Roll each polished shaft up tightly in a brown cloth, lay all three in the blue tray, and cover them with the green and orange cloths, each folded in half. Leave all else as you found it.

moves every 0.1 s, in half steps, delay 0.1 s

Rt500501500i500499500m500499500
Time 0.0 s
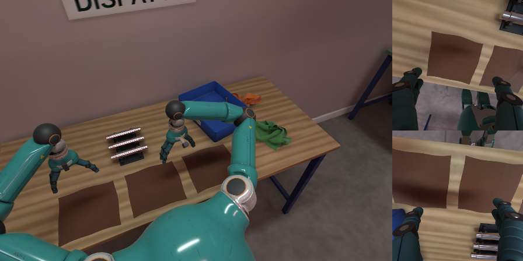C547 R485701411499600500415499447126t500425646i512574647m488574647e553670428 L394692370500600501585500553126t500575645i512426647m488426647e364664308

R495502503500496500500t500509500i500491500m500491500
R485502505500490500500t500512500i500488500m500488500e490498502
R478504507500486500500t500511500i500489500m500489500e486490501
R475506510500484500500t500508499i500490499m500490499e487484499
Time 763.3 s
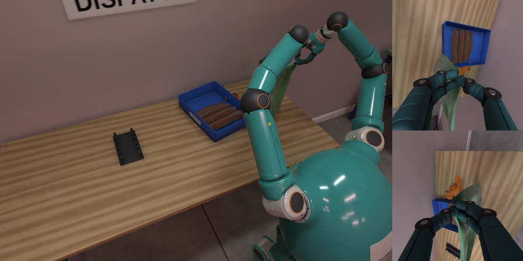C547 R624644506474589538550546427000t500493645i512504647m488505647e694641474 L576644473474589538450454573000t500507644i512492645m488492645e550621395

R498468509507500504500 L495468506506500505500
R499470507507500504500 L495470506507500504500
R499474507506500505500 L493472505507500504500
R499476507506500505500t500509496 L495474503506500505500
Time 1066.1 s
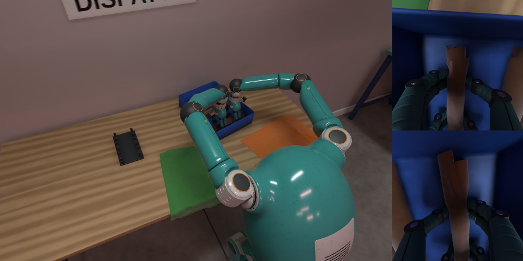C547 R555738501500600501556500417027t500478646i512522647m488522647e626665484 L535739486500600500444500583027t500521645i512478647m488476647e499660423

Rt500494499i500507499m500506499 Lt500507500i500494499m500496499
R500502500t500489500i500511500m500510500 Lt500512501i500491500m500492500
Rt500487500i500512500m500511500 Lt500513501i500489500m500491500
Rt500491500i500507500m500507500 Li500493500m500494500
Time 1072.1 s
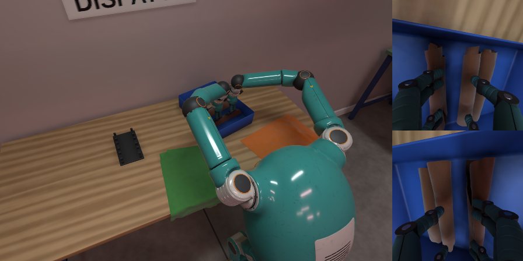C547 R545728514481595525557531424052t500466645i512535647m488534647e628660483 L525729499481595525443469576049t500533646i512468647m488466647e502651421

R505492494i500497499m500498499 L505492494500498500500i500501499m500502499
R508498488 L508496488m500503499
R512500484498500499500 L512500484498500499500
R514500481 L514502481m500501500
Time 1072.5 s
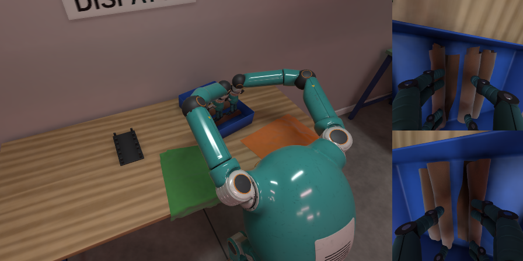C547 R546727512481595525557531424050t500466645i512533646m488532647e629660483 L526728497481595525442469575048t500533646i512469646m488468646e501650421

R514506481 L514506481e504486495
R513512482498500499500e511494499 L513510482e505488497
R512516486 L513514485498500499500e502500501
R509516489 L508516491
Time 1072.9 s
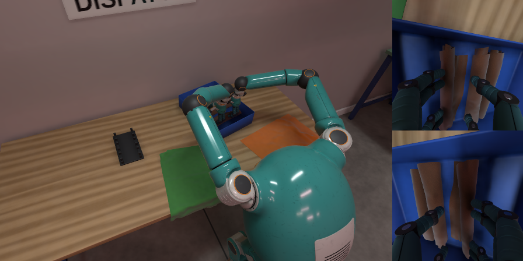C547 R549729508482595524558530424049t500466645i512533646m488532646e632658483 L530730493482595524442470576048t500533646i512469646m488468646e502648420

R504516495 L503518497
R499518502 L500518500
R495514506 L496512505
R495510506 L493510508
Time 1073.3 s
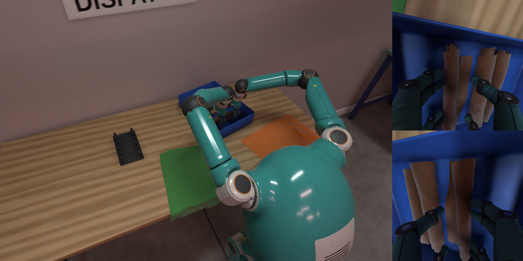C547 R549732508482595524558530424049t500466645i512533646m488532646e632660484 L530733492482596524442470576048t500533646i512469646m488468646e502649420

R495504506 L493506508
R495500506 L496500507
R495498506 L498496506
R496496507 L495496506502500501500
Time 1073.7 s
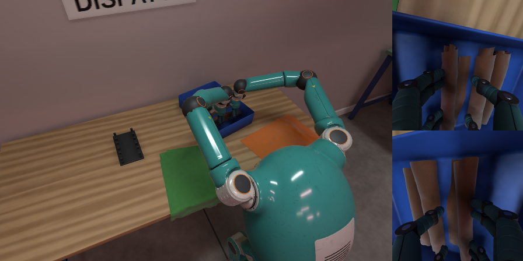C547 R548732509482595524558530424049t500466645i512533646m488532646e631661484 L529733494482596524442470576048t500533646i512469646m488468646e502650421

R495496509502500501500 L493496508
R493494508 L492494509
R492496509502500501500 L494496510502500501500
R491496511 L494496510
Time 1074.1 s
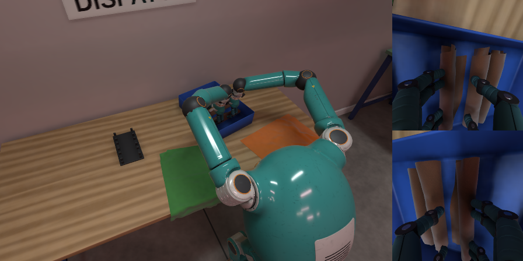C547 R547731511482595525558531424049t500466645i512533646m488532646e630661484 L528732496482595524442470576048t500533646i512469646m488468646e502651421

R492496512502500501500 L491496511
R489496512 L489498512502500501500
R489498512502500501500 L489498512
R491498513502500501500 L489498512502500501500
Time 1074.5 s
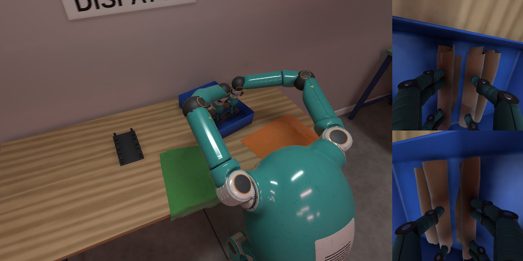C547 R545730513481595525557532424049t500466645i512532646m488532646e628661484 L526731498481595526442468575047t500533646i512469646m488469646e502651421

R490500515503500503500i500500501 L491500513
R490502515 L490500515502500501500
R490502515i500500501m500500501 L490500515
R490504515502500501500 L489502512503500503500m500498501
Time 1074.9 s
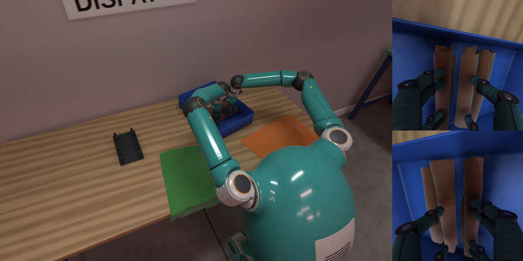C547 R543729516480594526557533425048t500466645i512531646m488532646e626662483 L523731501480594526443467575047t500533646i512469646m488470646e502652422

R491506513 L489502512
R491506513i500502501 L491500513m500497501
R491506513503500500500m500502501 L491502513m500496501
R491506513504500501500 L491502513502500501500
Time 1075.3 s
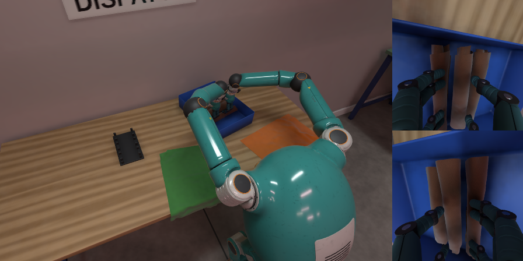C547 R541729519480594527557534425047t500466645i512530647m488530647e625663483 L522730503480594527443466575047t500533646i512469646m488470647e503653423

R492504512i500503500m500503500 L491502511
R494506510502500501500i500504500 L492502509502500501500
R494506510m500503500 L494502510502500501500m500497500
R495506509502500501500m500503501 L494502510
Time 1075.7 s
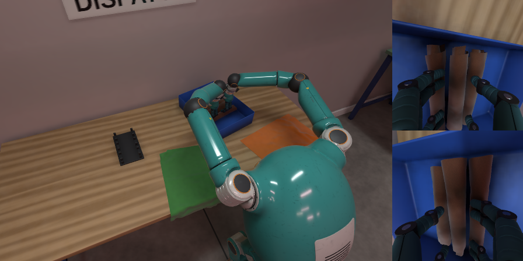C547 R539729521479594528557535425049t500466645i512532647m488532646e622664483 L520731506479594528443465574048t500533646i512469646m488468647e503655423

R495506506m500503501 L493502508502500501500
R496506505 L496502505
L497502503
R500506503
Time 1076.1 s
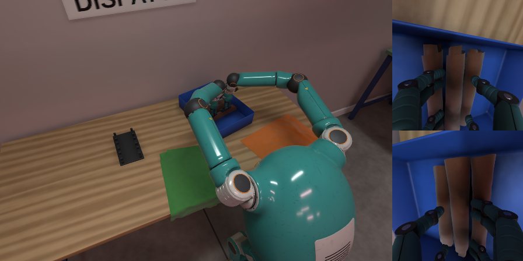C547 R538729522478593528556536426049t500466645i512532647m488532647e621664483 L519731507478593529443464574048t500533646i512469646m488467647e503655424

hold
Lm500499500
hold
R504502501500502500500 L503498505500502500500
R509498502 L506492508m500499501
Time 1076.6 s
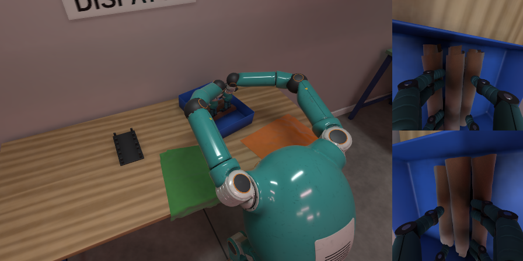C547 R538729523478593528556536426049t500466645i512532647m488532647e621665483 L519731507478593529443464574048t500533646i512469646m488468646e504656424

R512492505500504500500 L509486511500504500500m500500501
R513484509500506500500m500502500e507484498 L511482512500506500500m500501500
R512478508498506499500i500499500m500499500 L508480509498506499500
R510476506497506497500 L506476505497506497500
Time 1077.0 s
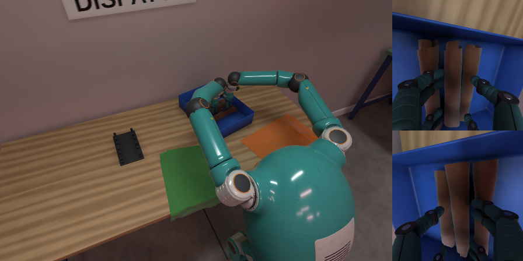C547 R541727524479594529554535424051t500466645i512534647m488534647e623662483 L521728509480593529446464576048t500533646i512469646m488467647e505655425

R509476505495504496500 L503474503494504495500
R507472504494500495500i500499500 L499472502491502495500
R506470505492500493500 L497472500491500495500
R505470504490500494500 L498470499491500495500
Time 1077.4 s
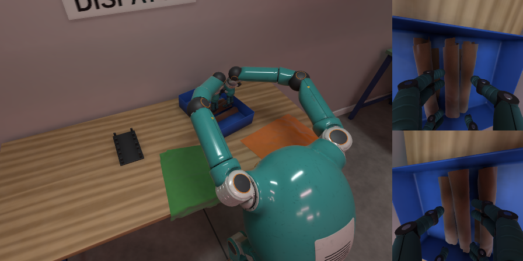C547 R543721525483595525554531421050t500466645i512533647m488533647e621660482 L521722510483595525447470579048t500533646i512469646m488468647e507655425

R505470504490500494500 L498468499492500493500
R505468504492500493500 L496468499492500493500
R503470503492500493500 L495470496491500495500
R503470503492500493500 L495470496491500495500
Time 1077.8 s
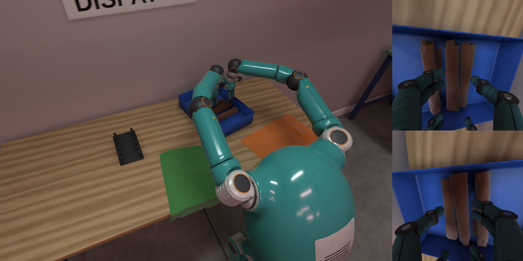C547 R544714525487597519555522419050t500466645i512533647m488533647e617659481 L520715509488597519445477581048t500533646i512469646m488468647e509655426

R502472504494500495500 L493472496493500496500
R499476502495500496500 L493476496494500495500
R500482500495502496500 L495480496495500496500
R500486500495500496500 L495486496496500499500
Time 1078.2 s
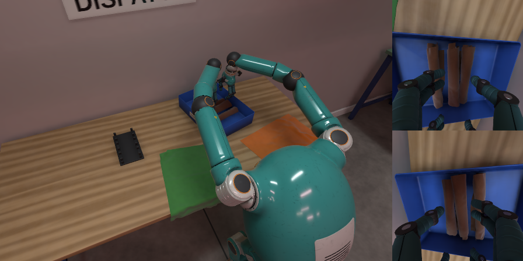C547 R544709526490598514555517419050t500466645i512533647m488533647e614658479 L519710508491599514445483581048t500533646i512469646m488468647e511655426

R500492500 L497492497
R500498500500500500500
hold
L500500500
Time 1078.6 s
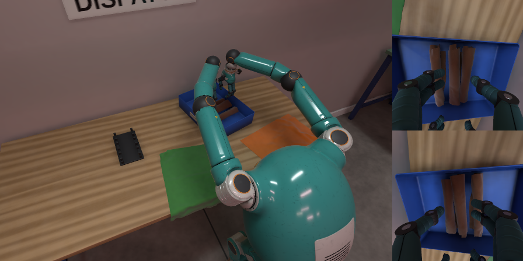C547 R544707525492599512556515418050t500466645i512533647m488533647e612658478 L519708508491599512445485582048t500533646i512469646m488468647e511654427

hold
R500504494 L504504495
R501508487502498501500 L508508491
R500514482e523492504 L511512488502498501500
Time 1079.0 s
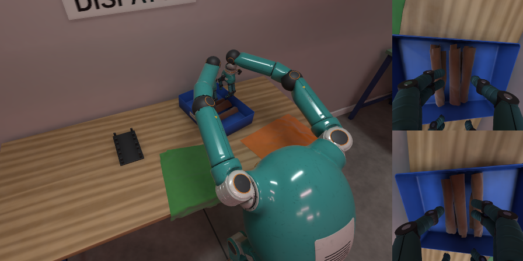C547 R544708524492599513556516419050t500466645i512533647m488533647e613658479 L520709507491599512444485582048t500533646i512469646m488468647e510654426

R502516480502498501500 L512516484503496503500
R500518476503498503500 L513520482
R501520474503498503500 L513522482504498501500
R503526476503498503500 L516526482504498501500
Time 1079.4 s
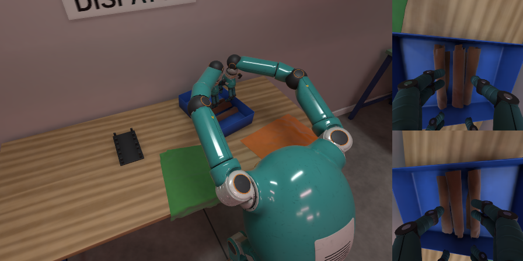C547 R544712519490598515557518420050t500466645i512533647m488533647e618657480 L522713503490598515443482580048t500533646i512469646m488468647e505652423

R504526477503498503500 L513526482503498503500
R506528478503496503500 L512528484503498503500e494488492
R506530481 L513530485503496503500e494492492
R506532484502498504500 L512530486503498503500e494500498
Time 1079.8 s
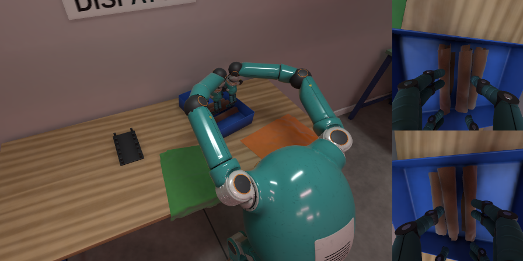C547 R545718515488598517558521421050t500466645i512533647m488533647e623657482 L525719500487598517442478578048t500533646i512469646m488468647e503650421

R506532487502498504500 L509534487503498503500
R509534487503498503500 L508534488503500503500
R509532489503500503500 L509532489503500503500
R507534492503500503500 L507534492503500503500
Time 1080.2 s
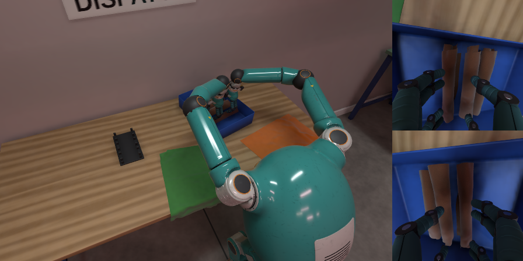C547 R547725512485597520558525422050t500466645i512533647m488533647e627660483 L527726497485597520442475577048t500533646i512469646m488468647e502651421

R504532495503500503500e506504502 L505532494
R501526498 L500526500502500501500
R499522502502500501500 L497522503503500503500
R495518506 L495518506
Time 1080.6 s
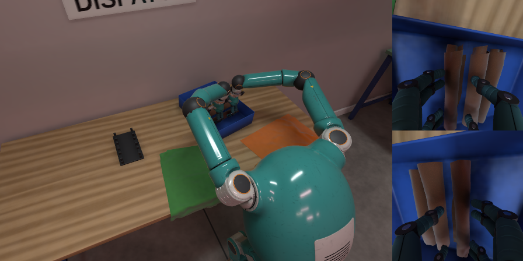C547 R547731512484596521558527423050t500466645i512533647m488533647e628661484 L527732497484596521442473577048t500533646i512469646m488468647e502653422

R492514509502500501500 L493514508
R493506508 L493508508
R497500503 L498500506
R497498503 L497498503502500501500m500501500
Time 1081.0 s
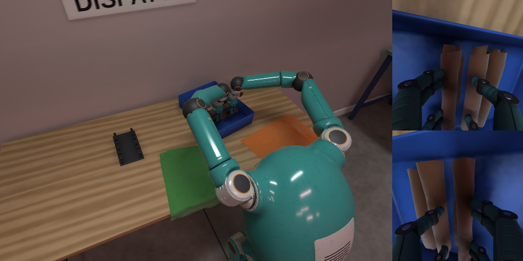C547 R546733513484596522557528423050t500466645i512533647m488533647e627663484 L526734498484596522442473577048t500533646i512469646m488467647e502654423

R496498505502500501500 L496498505
R495496506 L495496506
R495494509m500499499 L493496508
R495496509502500501500 L493496508502500501500m500501500
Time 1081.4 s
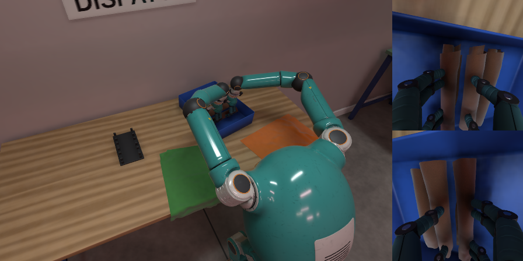C547 R545732515483596523557528423050t500466645i512533647m488533647e626663484 L525733499483596522442472577048t500533646i512469646m488468647e502654423

R493496508 L495496509
R494496510 L494496510502500501500m500501500
R492496512503500500500 L491498511m500501500
R494498510 L491498511502500501500
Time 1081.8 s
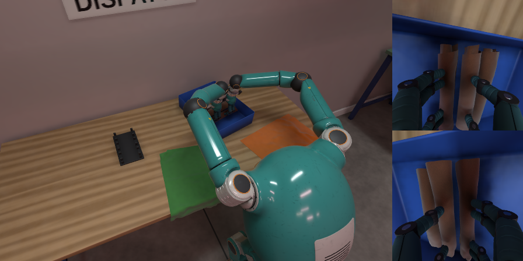C547 R544731517482596524557529423050t500466645i512533647m488532646e625663484 L524732501482596523443471577048t500533646i512469646m488468647e502655423

R492496512502500501500 L494498510
R491498511i500499500 L492498512502500501500
R491500511502500501500 L492500512
R492500512m500500501 L491500511503500503500
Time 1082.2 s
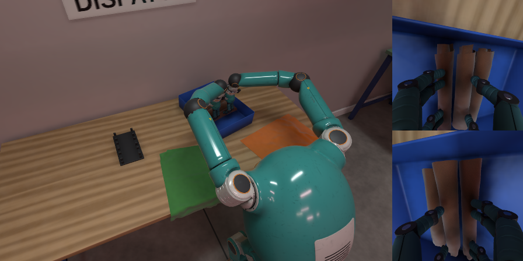C547 R542730519482595524557530424049t500466645i512532647m488532646e623663483 L522731503482595524443470576047t500533646i512469646m488469646e503655424

R492502512502500501500i500499500 L491500511
R494502510 L494502510
R492504509502500501500 L495502509
R493504508i500501500 L493502508502500501500m500498501
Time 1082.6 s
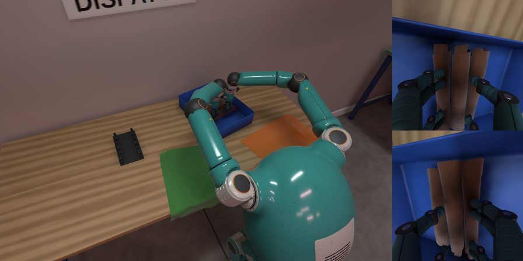C547 R541729521481595525557531424048t500466645i512531646m488531647e622664483 L521730505481595525443469576047t500533646i512469646m488470646e503656424

R495506506502500501500 L493502508
R495506506 L495502506
Ri500502500 Lm500497501
R497506503
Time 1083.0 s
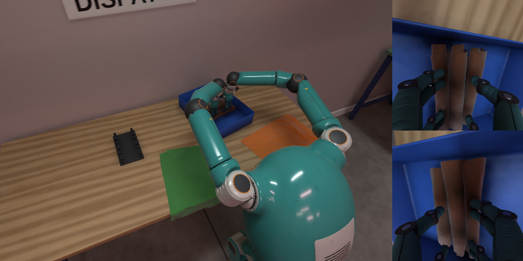C547 R540729522481595525557532424048t500466645i512531646m488531646e621664483 L520730506481595526443468576046t500533646i512469646m488471646e504656424

Rm500503500 L499502502i500499501m500496501
Ri500502501m500503501 Lm500495501
hold
Ri500502501m500503501 Lm500495500
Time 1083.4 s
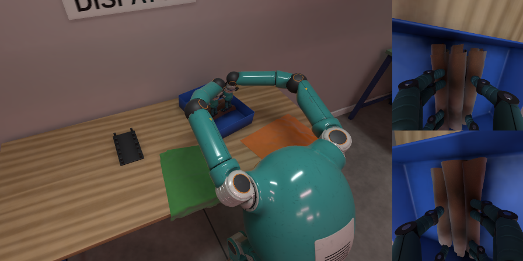C547 R540729522481595525557532424048t500466645i512532646m488531646e621664483 L520730507481595526443468576047t500533646i512469647m488470647e504657424

Rm500504501 Li500498500m500495500
hold
Ri500503501 Lm500495501
hold
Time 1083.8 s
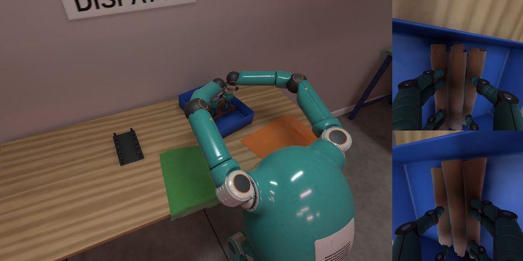C547 R540729522481595525557532424049t500466645i512532647m488532647e621664483 L520730507481595526443468576048t500533646i512468647m488468646e504657424

Ri500502500
Ri500502500
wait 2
R500504500 L499502502
R500502500 L499500502
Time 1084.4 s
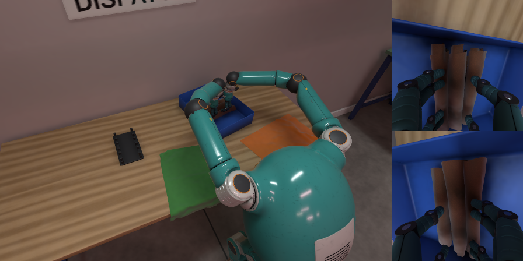C547 R540729522481595525557532424049t500466645i512533647m488532647e621664483 L520730507481595526443468576048t500533646i512468647m488468646e504656424

R499500502 L500498500
R499498502i500501500 L500496500i500501500
R500496500i500499500 L499494502m500498501
R500496500 L499494502m500499500
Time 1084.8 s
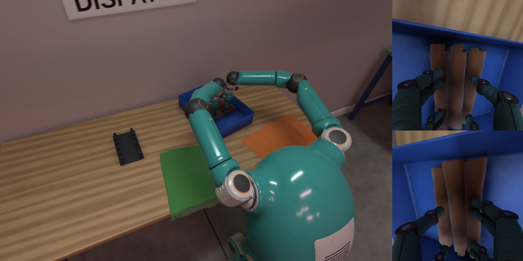C547 R540728522481595525557532424051t500466645i512534647m488534647e621664483 L520730507481595525443468576050t500533646i512468647m488465647e504656424

R502494501m500499500 L500494500m500502500
R503492500m500498499 L501490498m500503499
R507486498498502499500 L501484496498502499500m500503499
R511480496497502497500 L501478493497502497500
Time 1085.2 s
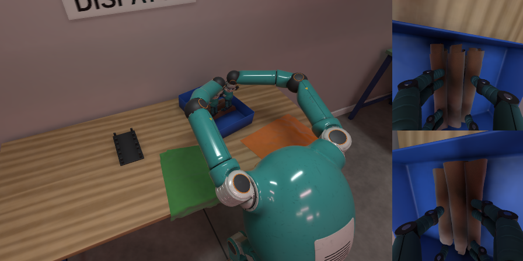C547 R540727522481595526557532424050t500466645i512533647m488533647e622663483 L520728507481595526443468576049t500533646i512468647m488467647e503655424

R513476498497504497500e507480495 L502474491495504496500
R514474496497504497500 L502470491495504496500
R517470496495504496500 L501468487495504496500
R517470493494504495500 L500468484495504496500
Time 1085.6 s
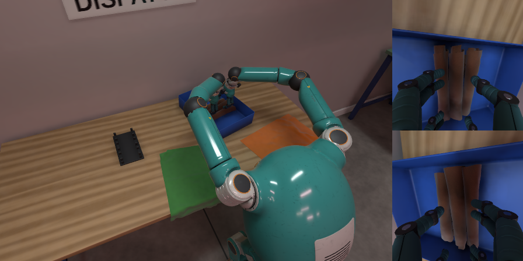C547 R543722521483596524555530422050t500466645i512533647m488532646e623660482 L520722505483596523444471578048t500533646i512468647m488468646e503653422

R515466492494504495500 L500464484495502496500
R515464489494502498500 L503464484494502495500
R516464488494500498500 L503464481493502496500
R516464488495500496500 L503464479494500498500
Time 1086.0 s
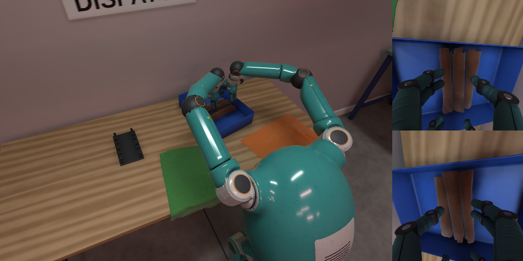C547 R547714519486597520554524420050t500466645i512533647m488532646e625656481 L521714501487597520445477580048t500533646i512468647m488468646e501648419

R515464489495500496500 L503466479495500496500
R513466488495500496500 L500466479495500496500
R512470486495500496500e502482494 L500468479494500498500
R512470486495500496500e504480493 L502472480
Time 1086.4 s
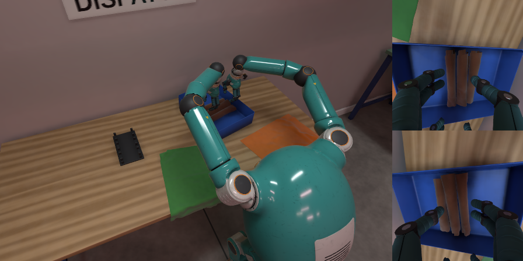C547 R550706516489598517555520419050t500466645i512533647m488532646e626652480 L521706496490598516445481581048t500533646i512468647m488468646e499645417

R511472488e507486495 L503476481497500497500
R508478491496500499500e503490497 L503480484497500497500
R505484491e501488496 L501484487
R504490495498500499500e500492497 L499492492497500500500
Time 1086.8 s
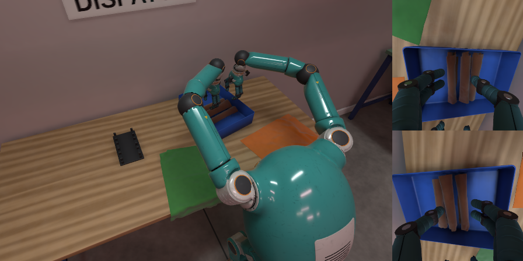C547 R552701513491599514555517418050t500466645i512533647m488532646e627649479 L522701492491599514445483582048t500533646i512468647m488468646e498642414

L500494497498500499500
L500500500
R500502500
hold
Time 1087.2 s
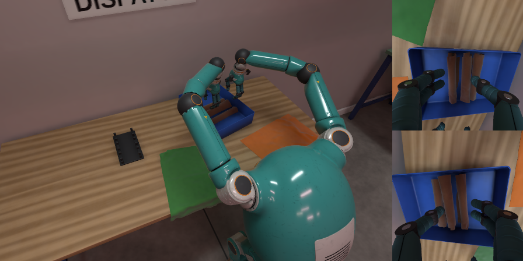C547 R552700513491599514555516418050t500466645i512533647m488532646e627649479 L521700491491599513445484582048t500533646i512468647m488468646e498642414

hold
hold
hold
R498504499 L503504503
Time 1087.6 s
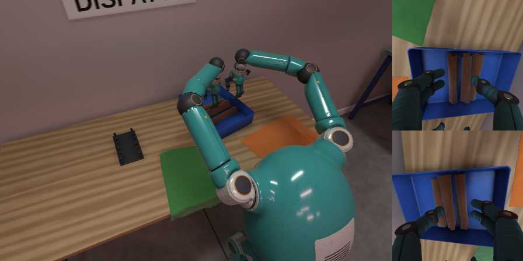C547 R552700513491599514555516418050t500466645i512533647m488532646e627649479 L521700491491599513445484582048t500533646i512468647m488468646e498642414

R496508499 L505508504
R494514498498500499500 L507514504
R494518498 L510518506
R493524496 L512524508498500499500
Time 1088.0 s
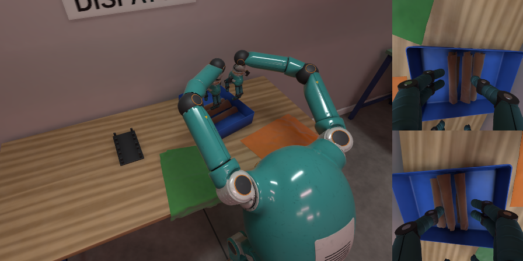C547 R551702512492599513555515418050t500466645i512533647m488532646e626650480 L523703492491599513445484582048t500533646i512468647m488468646e499643415

R491526498 L513528509
R490530496498500499500 L513530509
R491532495 L513532509
R493534496 L513536509498500499500
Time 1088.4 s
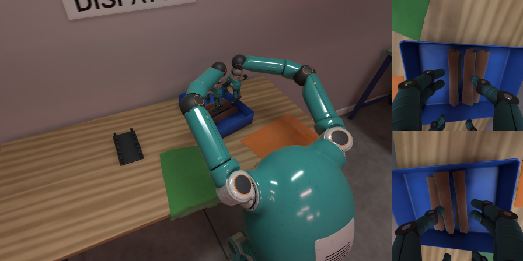C547 R549709512492599512555514418050t500466645i512533647m488532646e625653481 L526710494492599513444485582048t500533646i512468647m488468646e501646418

R494536498 L512538508
R494540498497500500500 L510540506498500499500e512512513
R494542498e492514503 L506542505e509512511
R497540500498500499500 L503540503e499520510
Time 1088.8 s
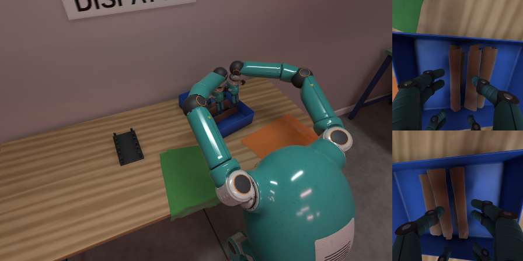C547 R548717511492599511555513418050t500466645i512533647m488532646e623657482 L528718496493599511444487582048t500533646i512468647m488468646e503650421

R499538502 L502542501498500499500e498522509
R499542502 L500542503e499522510
R500544500 L499542502
R500540500498500499500 L498540499
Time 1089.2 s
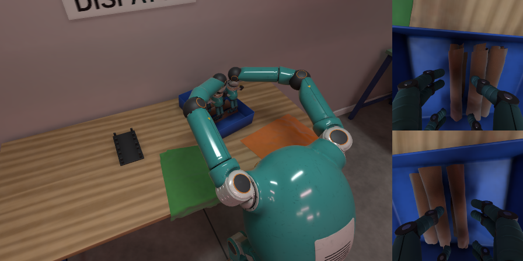C547 R548725511493599511555513418050t500466645i512533647m488532646e623659482 L528726496494599510444488582048t500533646i512468647m488468646e502653422

R500536500 L500536500
R500534500 L500534500
R500532500 L500530500
R500526500 L500528500
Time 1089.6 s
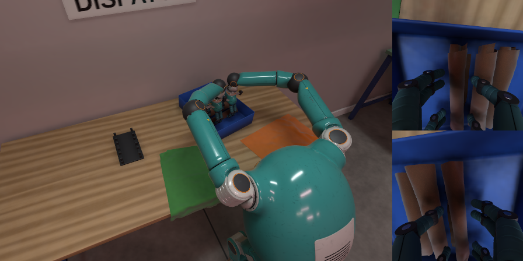C547 R548734511494599510555512418050t500466645i512533647m488532646e622665483 L528735496494599511444488582048t500533646i512468647m488468646e502658424

R500522500 L500524500
R500518500 L500516500
R500512500 L500512500
hold
